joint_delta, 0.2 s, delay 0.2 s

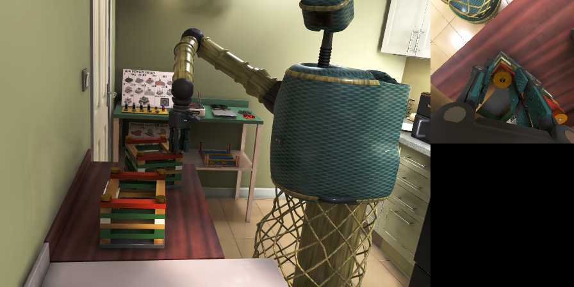R joints 130 52 49 134 103 69 -41, 527 -198 168, 0 0 -100, 92 38 0, 37. Torso joints 674. Base. Camera 990 1165 626, -40 -87 -29, -92 39 9

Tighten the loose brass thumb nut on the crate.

R476511528499494519040500 B500500500
